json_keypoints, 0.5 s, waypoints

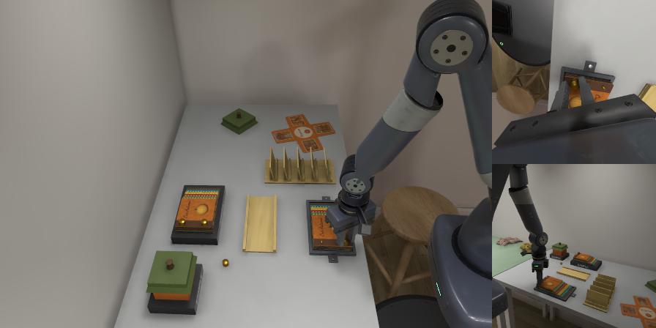R 364 -53 49, 0 0 -100, 84 54 0, 22. Base. Camera 475 604 869, 15 -74 -66, -99 -16 -5
{"arm": {"points": [364.0, -53.4, 168.8, 346.5, -64.4, 48.7, 381.6, -41.8, 48.8]}, "base": [0.0, 0.0, 0.000]}

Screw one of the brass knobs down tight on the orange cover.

{"arm": {"points": [363.2, -53.2, 168.9, 356.8, -71.1, 48.8, 371.3, -35.3, 48.9]}}
